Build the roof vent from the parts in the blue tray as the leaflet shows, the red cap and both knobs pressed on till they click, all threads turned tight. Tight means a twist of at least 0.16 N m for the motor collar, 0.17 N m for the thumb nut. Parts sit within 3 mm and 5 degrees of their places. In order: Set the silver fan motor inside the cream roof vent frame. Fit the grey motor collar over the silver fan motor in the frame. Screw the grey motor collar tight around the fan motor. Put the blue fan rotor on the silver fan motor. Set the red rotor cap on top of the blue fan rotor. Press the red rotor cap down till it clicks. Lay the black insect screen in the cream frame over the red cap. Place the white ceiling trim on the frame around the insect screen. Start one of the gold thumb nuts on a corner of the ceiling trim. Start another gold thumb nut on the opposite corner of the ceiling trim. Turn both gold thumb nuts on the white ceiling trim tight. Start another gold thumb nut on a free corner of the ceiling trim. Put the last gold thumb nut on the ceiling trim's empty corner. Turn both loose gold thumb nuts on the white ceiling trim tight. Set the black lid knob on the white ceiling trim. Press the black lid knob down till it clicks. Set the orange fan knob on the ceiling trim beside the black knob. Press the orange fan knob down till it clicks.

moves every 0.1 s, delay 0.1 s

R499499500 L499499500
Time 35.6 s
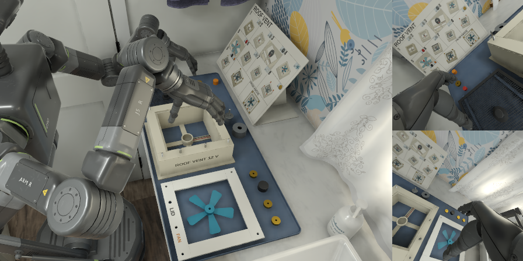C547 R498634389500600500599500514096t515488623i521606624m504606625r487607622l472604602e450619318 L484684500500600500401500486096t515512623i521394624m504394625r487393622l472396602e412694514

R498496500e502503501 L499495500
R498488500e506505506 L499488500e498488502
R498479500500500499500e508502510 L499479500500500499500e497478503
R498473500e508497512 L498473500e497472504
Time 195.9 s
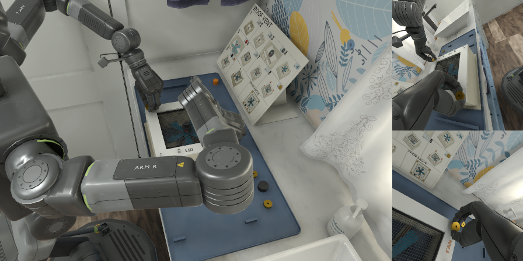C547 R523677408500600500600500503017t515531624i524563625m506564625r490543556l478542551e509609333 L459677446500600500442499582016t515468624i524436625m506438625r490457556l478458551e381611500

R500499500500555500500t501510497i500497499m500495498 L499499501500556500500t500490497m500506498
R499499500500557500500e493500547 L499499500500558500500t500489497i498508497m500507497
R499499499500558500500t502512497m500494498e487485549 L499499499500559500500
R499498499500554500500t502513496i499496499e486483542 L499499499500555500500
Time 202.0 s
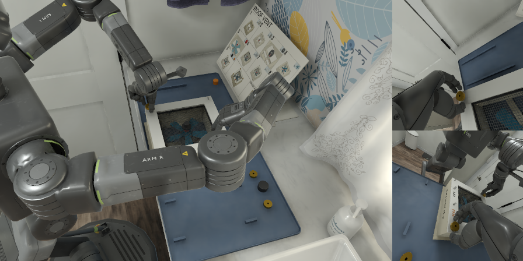C547 R524676408500600501400500499030t515524624i524569625m506570625r490540566l478539559e509620348 L459677446499600500555500416030t515476624i524431625m506430625r490460566l479461559e422592468

R498501498499480499500 L500498500500480499500e506461458
L499499499500491499500
hold
hold
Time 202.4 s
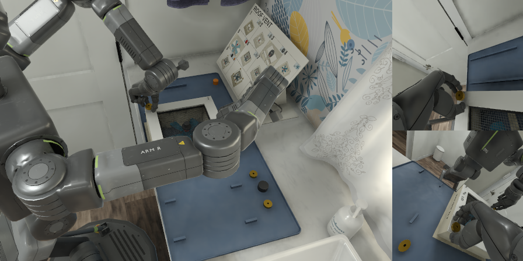C547 R524677407500600500402500481030t515524624i524569625m506570625r490540566l478539559e508620353 L460677445500600500570500428030t515476624i524431625m506430625r490460566l479461559e424582457

hold
R499498500500500500500
R499498499
L498499499
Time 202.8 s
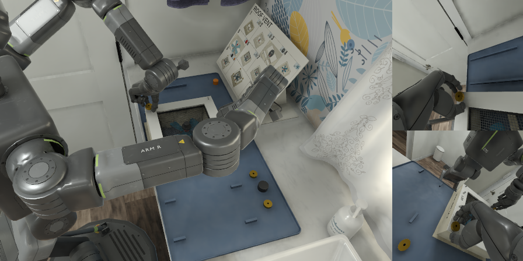C547 R524677408500600500402500481030t515524624i524569625m506570625r490540566l478539559e507620353 L460677446500600500569500428030t515476624i524431625m506430625r490460566l479461559e424582457

hold
hold
R498499501t500501500i500499500m500498500 Lt500499500i500502500m500502500
R497499501t500505500i500496500m500495500 Lt500496500i500505500m500505500
Rm500495500
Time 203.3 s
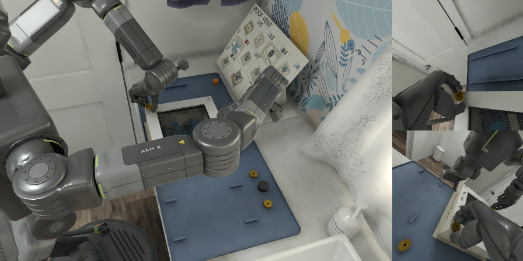C547 R524677408500600500402500481029t515525624i524568625m506568625r490540566l478539559e507620353 L460677446500600500569500428028t515475624i524433625m506432625r490460566l479461559e424582457

Rt500504500i500496500m500495500 Lt500496500i499505500m500505500
Rt500504500i500496500m500495500 Lt500497500i499501500m500505500
R499499500500502499500t500504500i500496500m500500499 L499499500500502500500t500497501
R499499500500515499500t500503499i499499500m500498499 L498499500500515500500t501500500i500502499m500501499e497505509
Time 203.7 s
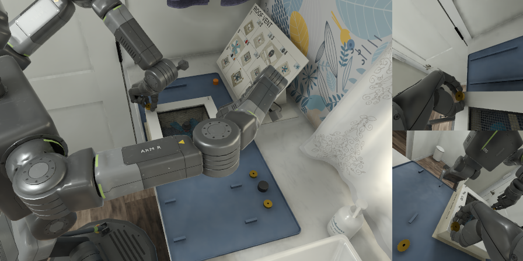C547 R524677408500600500402500481019t515530625i524564625m506564626r490540566l478539559e508620353 L459677446500600500569500428019t515471624i524436626m506437626r490460566l479461559e424582457

R499499500500530500500t501508498i499498499m500495498r500500497l501500498 L498499500500530500500t501495499i500505499m500502499r500500499e493512522
R499499499501544500500t501508497i499497498e507498458 L498499500500545500500t501491497i499507498m500504498r500500497l500500497e488516532
R499499499501553500500t502509497i499496498m499494498r500500497l501500497 L499499500500553500500t499491497e484518537
R498498499501558500500t502510497i499495499m499494498r500500497 L499499500500557499500t499490497i499507498m500505498r500500497e478517538
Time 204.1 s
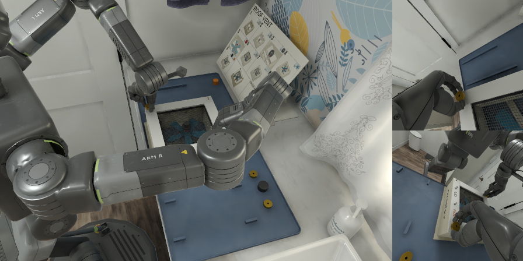C547 R524677408501600500404501527018t515532624i524564625m507564625r490540563l479539558e510619337 L459677446499600500528500404017t516470624i524437625m506439625r490460564l479461557e419588468

R498498500501558500500t502511497i499494499m500493497r500500497l501500498 L499499500500557499500t499489497i499508498r500500497l501499498
R498498500501556500500r500500497l500500498 L499498500500556499500t500487496m500506498l501499498
R498498500501555500500i499494498r500500497l500500498e492484458 L498498500500554500500i499508498r500500497l501499498e464495527
R498498500501548500500l500500498e492476471 L498499500500547500500l500500498
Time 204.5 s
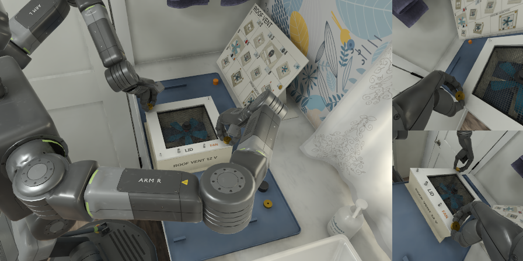C547 R524677408501600499453501588017t515532624i524564625m506563625r490540560l479540555e509616316 L459677446500600500451500413016t515469624i524437625m506438625r490460561l479460555e406589481

R498498500501540500500r500501498l500501498 L498499500500540499500r500499497l500500498
R498498500500536500500t501509497i499496499m500495498r500501498l500501498 L499499500499536499500l500500498
R498498500500534500500t501507498i499497499m500496499e494474498 L499498500500534500500e469501516
R498498500500533500500r500501499l500501499e496480501 L499498501500533500500
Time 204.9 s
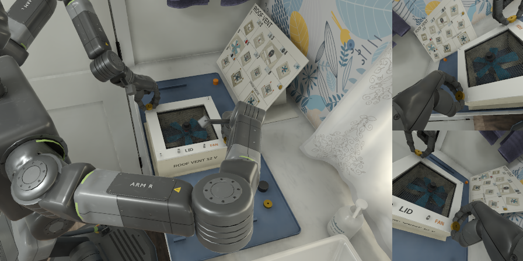C547 R524677407500600499508501600017t515531624i524563625m506563625r490541557l478541552e506606311 L459677446500600500412500453016t515469624i524438625m506439625r490459557l479460552e393589489

R498498500500532500500l500501499e499494501 L498499500500531500500r499499499l500499499
R498499500500532500500t502509498i499496499m499494498r499501499e502507501 L498499500500531499500
R498498500501530500500t502510497i499495498r499501499e503512501 L498499500500528500500
R499498500501526500500t502511497r500502499e504515505 L498499500499524500500r500498499
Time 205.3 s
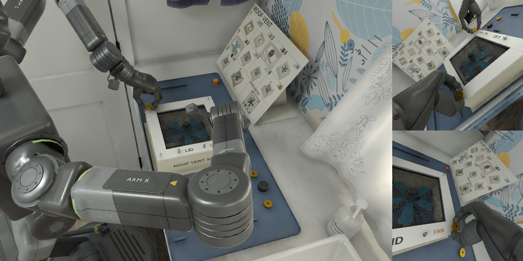C547 R523677408500600500550500587017t514531624i524564625m506563625r490542556l478542551e506606311 L459677446500600500400500496016t515469624i524438626m506439625r490458556l478459551e384589492

R499498501500522499500m500494497e505515507 L498499500499522500500
R499498501500521499500t502508498i499496499m500495498 L498499500500521500500
R499498500500522500500t502507498m501496498 L498499500500522501500
R499498500500521500500 L499499501500520500500e511473478
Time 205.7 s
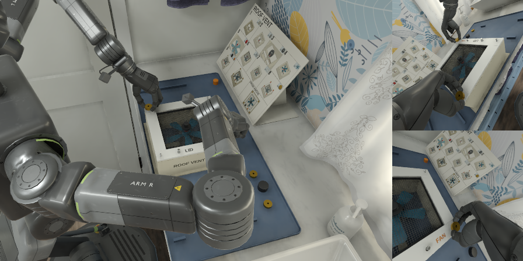C547 R523677408501600500574499567017t515531624i523563624m506563625r490543556l478542551e508610314 L459677446500600500404500527016t515469624i524437626m506439625r490457556l478459551e384581489

R499498500500518500500 L499499501500517500500e504490490
R499498500500515500500i500497499 L500499500501514499500
R499498500500513500500t501507498 L500499500500513500500
R499498501499513500500t500507498 L499498501500513500500t499490497i498506498m500504498
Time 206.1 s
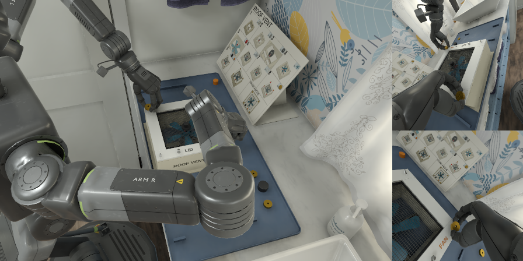C547 R523677408500600500588500547018t515531624i524564625m507563625r490543556l478542551e509611319 L459677446500600500413500548016t516470624i524438625m506439625r490457556l478459551e383584490

R499498501500513500500 L499498501500514500500e488538522
R499498500500513500500 L499499500500514500500t499488497i498507498
R499498499500513499500t502509498 L498499500500514500500t499491498i499506499m500503499e495530512
R499498500500513499500 L498499500500513500500e497527509
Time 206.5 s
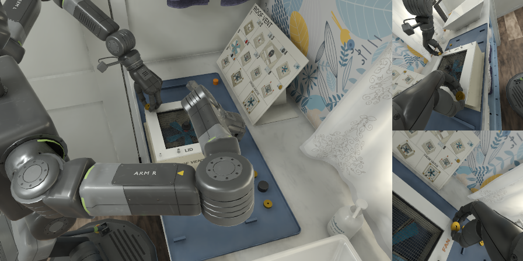C547 R523677408500600500595500530018t514531624i524563624m507563625r490543556l478542551e509610324 L459677446500600500423500564017t515470624i524437626m506439625r490457556l478459551e380598497

R499498500500520500500 L499499500501520500500e499535510
R499498500500534500500 L499499500501534500500i499507498e509548508
R499499500500546500500e499496543 L499499501500546500500
R500498501500553500500t502509498i499496500m499496499 L499499501499554500500
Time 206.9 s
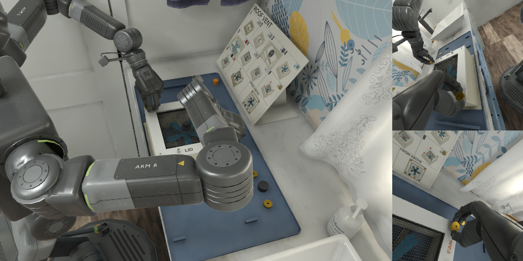C547 R523677408500600500600500493018t514531624i524564624m507563625r490543556l478542551e509610336 L459677446500600500451500587017t515469624i524437626m506438625r490457556l478459551e383614500

R500498500500557500500t503511497i499495499m499495499e493495549 L499499500500557500500t499490497i498508497m500506498
R499499499499558500500t503513497e488486550 L499499499500559500500t500489496m500507497
R499498499499556500500t503514496i499495498m500495498e486485545 L499499499501557500500t500489497
R500498499500550500500e488492535 L499498499501550500500t500488497i499508498
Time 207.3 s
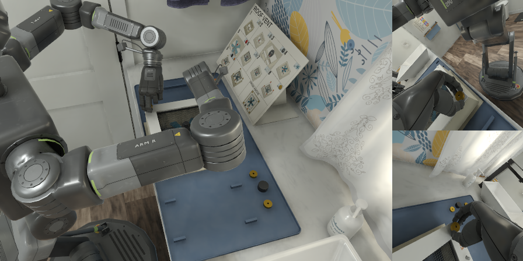C547 R523677408500600500565500424017t514531624i524563625m506562625r490543556l478542551e505606355 L459677446500600499529501596016t514469624i524437626m506438625r490457556l478459551e401619493

R500498499500539500500t503513496e491496524 L499498499501539500500t500487496e530496482
R500498499500522500500 L499498499500522500500
Li498508497
hold
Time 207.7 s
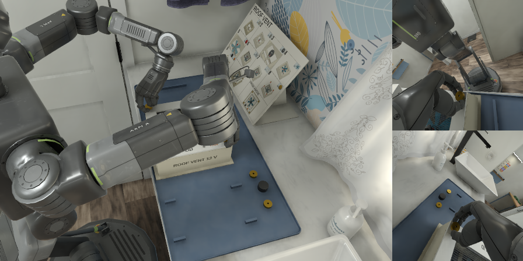C547 R523677408500600499524499403017t514531624i524563625m506562625r490543556l478542551e503605361 L459677446500600499568501573016t514469624i524438626m506438625r490457556l478459551e409618488

hold
Rt503508498i499496500m500497499
hold
Rt503510497i499496499 L500498499
Rt503512497i499495498m500495498
Rt503513496i499494498
hold
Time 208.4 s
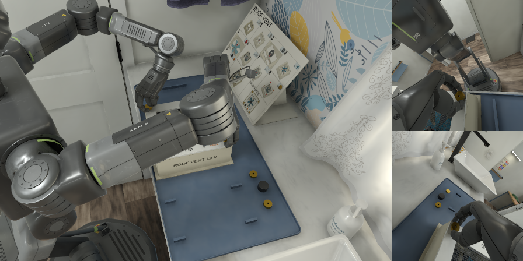C547 R523677408500600499525499403017t514531624i524563625m506562625r490543556l478542551e503605361 L459677446500600499568500573017t514469624i524437625m506438625r490457556l478459551e409618488

Rt503514496i499493498m500494498
hold
Rt502510498i499495499m500496499 Lt501491497i499506498m500504498
Rt501503500i500499500m500499500 Lt500497500i500502500m500501500
Rt500499500i500501500m500501500 Lt500501500i500499500m500499500
Ri500502500m500502500 Lt500501500i500499500m500499500
Rt500499500i500502500m500502500 L500498500t500502500i499498500m500498500
R499499499t500498500i500503500m500503500 Lt500502500i500498500m500498500
Rt501496500i500503500m500504500 Lt500504500i500495500m500494500r500501502l500501501
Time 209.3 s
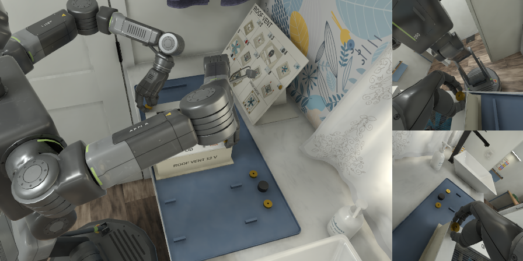C547 R524677408500600500524500403023t514528625i524566625m506565626r490543556l478542551e503605361 L460677446500600499568500573022t514472624i524434626m506436626r490457556l478459551e409618488

L499499499i500496499r500502504l500501503
Ri500502500m500503500r500498504l500499503 Lr500503505l500501503
Lt501501500r500501506l501501505
R499498500500497500500r500498507l501498506 L499499499500497500500
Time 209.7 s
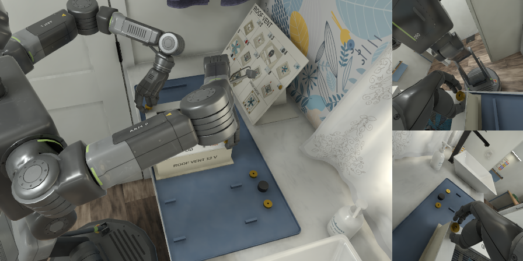C547 R524677408500600500524500403029t515525625i524568625m506569626r490541559l478541553e503605361 L460677446500600500568500573030t514475624i524430625m506431626r490460562l478460555e409618488

R499497500500484500500 L499497500500484500500i500501500r500500504l500500503e489496507
R499496499500469500500r500500503l500500503 L498496500500469500500l500500502
R498494499500455500500r500500502l500500502e503483476 L498495501501455500500
R497495499500446500500r500500502e503481470 L497495500500446500500r500500501e456495522
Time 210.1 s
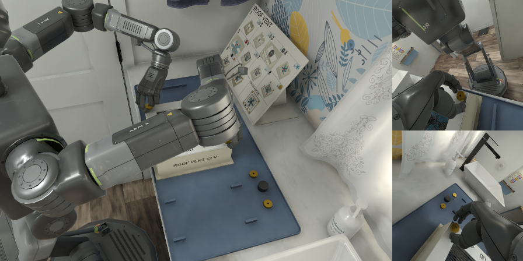C547 R524676408500600500560500420030t515525624i524569625m506569626r490541564l478540558e504601355 L460676446500600500535500594030t515475624i524431625m506430626r490460565l478460558e401617493

R498496499500443500500e504484462 L498496500500443499500l501500501e452490520
R499497498500443500500r500500501l501500501e505489457 L498497499500442499500e454486516
R499499498500448500500 L499499499499447500500
R500499499500453500500 L500498498499453500500e473473503
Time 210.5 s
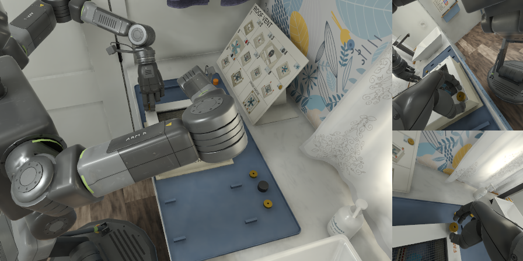C547 R523675408500600500599500486030t515525625i524569625m506569626r490541566l479539559e506596339 L459675446500600500458500591030t515475624i524431625m506430626r490460566l479460559e383612500

R500500499500459500500 L500500499500459500500
R500499499500466500500 L500498499500465499500e491464493
R499499498501470500500e502513467 L499499499500469499500
R499499499501472500500 L498499499500472500500e500472491
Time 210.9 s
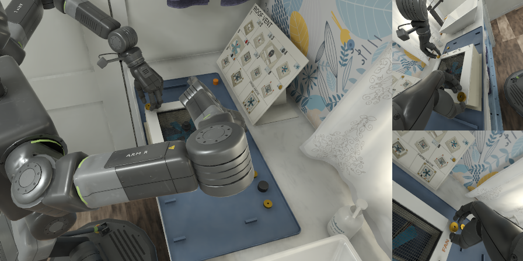C547 R523675408501600500593500537030t515525625i524569625m506569626r490541566l479539560e507598325 L459675446500600500419500558030t515475624i524431625m506430626r490460566l479460559e378597497

R500499498500472500500 L498499498500472501500e500490497
R500499499500471500500 L499499499500471501500e499510504
R500499500500470500500 L500499500500469500500e500523508
R499500500500469500500 L500499500500468499500e505528507
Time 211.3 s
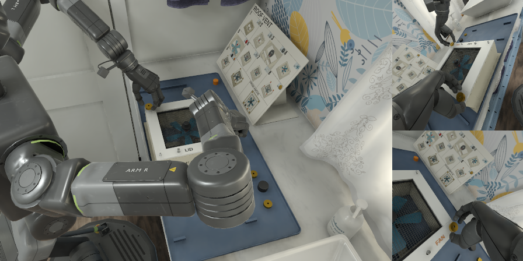C547 R523675408500600500570500571030t515525625i524569625m506569626r490541566l479539560e506601315 L459675446499600500402499522030t515475624i524431625m506430626r490460566l479460559e378599498

R499499499500468500500 L500498500500467499500
R499498499500467500500 L500498500500466499500
R500498499500467500500 L500499499500466499500
R500499499500467500500e503519495 L500499499500467500500
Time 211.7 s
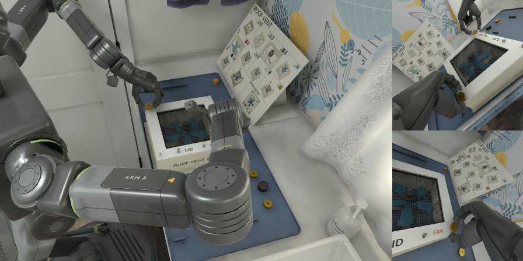C547 R523675408500600500532500595030t515525625i524569625m506569626r490541566l479539560e505603311 L459675446500600500403500475030t515475624i524431625m506430626r490460566l479460559e385604498

R500499500500466500500 L499499499500466500500
R499499499500465500500 L499499499500465501500
R498499500500464500500 L499499500500464500500
R498499500500458500500 L499500500500459500500e539501479
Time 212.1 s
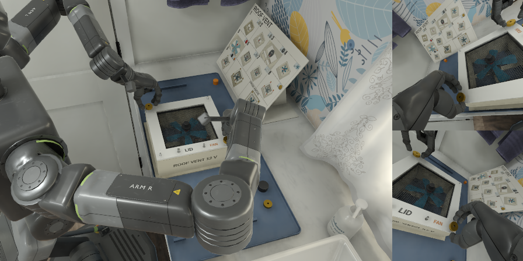C547 R524675407500600499485501599030t515525625i524569625m506569626r490541566l479539560e507612312 L460675446500600499426500433030t515475624i524431625m506430626r490460566l479460559e398604492

R498499501500451500500 L498500500500452500500
R499498501500446500500e508512543 L499499500500447501500e541490468
R499499501500443500500 L499499500500444501500e536479465
R498499501500441500500 L499499500501442501500e531484467
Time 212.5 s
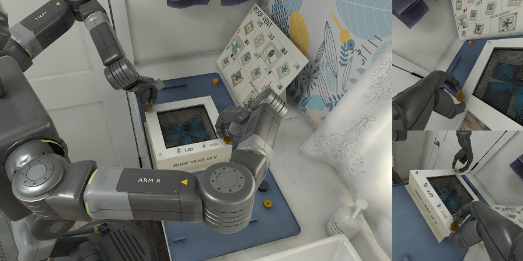C547 R524675408500600500423500563030t515525625i524569625m506569626r490541566l479539560e510618328 L460675446500600499489499401030t515475624i524431625m506430626r490460566l479460559e414601481

R498501500500441499500 L499501500500441500500e525494473
R498503500500449499500 L498504500500450501500e518484473
R498502501499462499500 L498503500500463501500e513454457
R498502500499471499500 L498501500500471500500e510444446
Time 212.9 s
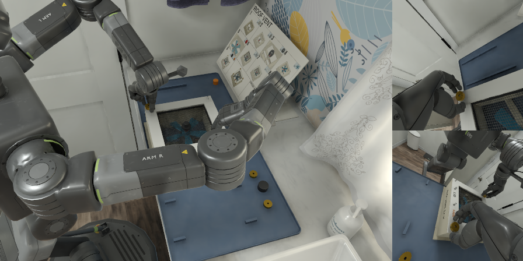C547 R524676408500600501400500498030t515525625i524569625m506569626r490541566l479539560e509620348 L459677446499600500556500417030t515475624i524431625m506430626r490460566l479460559e422592467

R499500498499481499500 L500498500500480499500e505462459
L500498500500491499500
hold
L498500502
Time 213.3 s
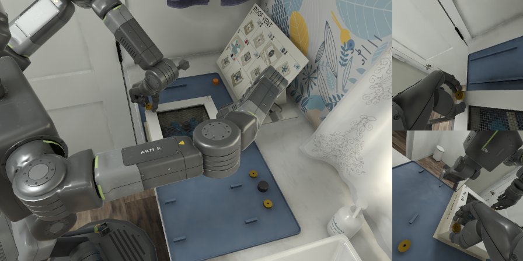C547 R524677407500600500402500481030t515525625i524569625m506569626r490541566l479539560e508620353 L460676445500600500569500428030t515475624i524431625m506430626r490460566l479460559e424582457

hold
R498499500500500500500
hold
L498499499
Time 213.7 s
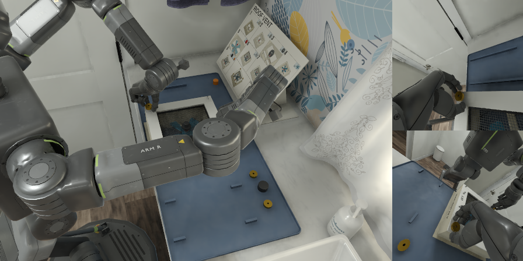C547 R524677408500600500402500481030t515525625i524569625m506569626r490541566l479539560e508620353 L460677446500600500569500428030t515475624i524431625m506430626r490460566l479460559e423582457

L497500500
hold
hold
L499499500
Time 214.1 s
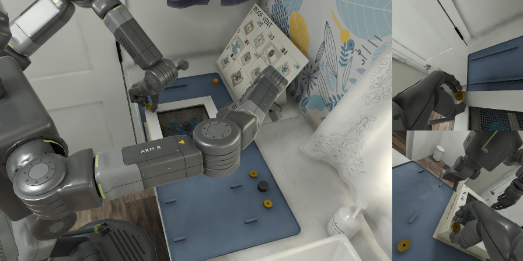C547 R524677408500600500402500481030t515525625i524569625m506569626r490541566l479539560e508620353 L459677446500600500569500428030t515475624i524431625m506430626r490460566l479460559e423582457

hold
Rt500504500i500496500m500495500 Lt500497500i500502500m501504499
R498499501t500505500i500495500m500494500 Lt500496500i500504500m501506499
Rt500505500i500495500m500494500 L498499501t500496500m500505500
Rt500505500i500495500m500495499 Lt500496500i500504500m500499500
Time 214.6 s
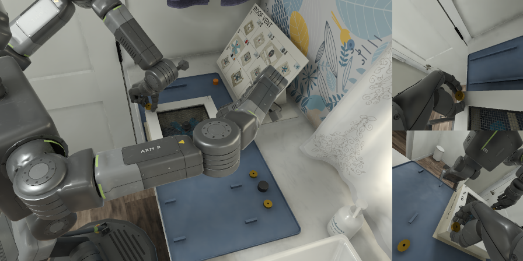C547 R524677408500600500402500481021t515529625i524564625m506564626r490541566l479539560e507620353 L459677446500600500569500428022t515472624i524434625m506435625r490460566l479460559e423582457

Rt500502499i499499500m500498499 Lt500496500i500504500
Rt501510497i499496499m500495498r500500499l500500499 Lt500496500i500504500
Rt501517494i498492497m500492496r500500497l500500497 Lt500497499i499501500m500503500
Rt502520493i498490496m500490495 Lt501492498i499503499m500506499r500500497l500500498
R498498500500504500500i498490497m500489496r500500497l501500497 L498499500500504500500t501489496i499505498m500506498
